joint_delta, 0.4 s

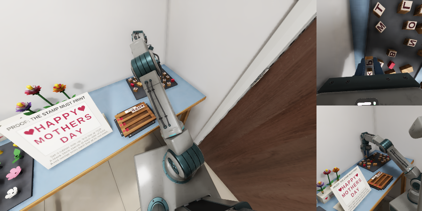R joints -16 50 -30 53 23 82 59, 714 41 58, 0 1 -100, -92 -40 0, 23. Torso joints 325. Camera -4 129 530, 59 -18 -79, -28 -96 0

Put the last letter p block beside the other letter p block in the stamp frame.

R471417530608452468327477
